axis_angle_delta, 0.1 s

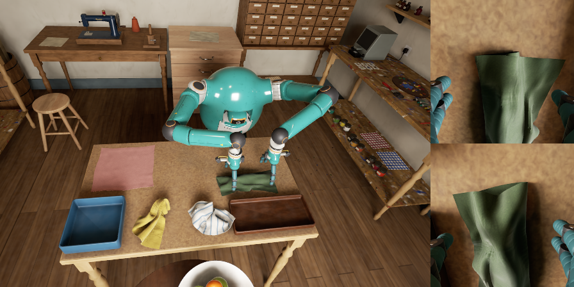R 516 -95 55, 0 1 -100, -100 0 0, 124, tips 0 -71 146, 12 70 147, -12 70 147. L 498 92 56, 0 -2 -100, 100 0 0, 125, tips 0 71 146, 12 -71 147, -12 -71 147. Base. Camera 1262 -337 1000, -71 14 -69, 13 99 7

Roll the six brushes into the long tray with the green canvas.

right position: 0.1 -1.1 -0.1; rotation: -0.16 0.14 -0.98 0.1; gripper: 12.0; thumb: 0.0 0.2 -0.1; index: 0.0 -0.3 -0.1; middle: 0.0 -0.2 -0.1
left position: -0.1 0.8 -0.1; rotation: 0.09 0.86 0.50 0.2; gripper: 12.0; thumb: 0.0 -0.2 -0.1; index: 0.0 0.3 -0.1; middle: 0.0 0.3 -0.1
base: 0.0 0.0 0.0
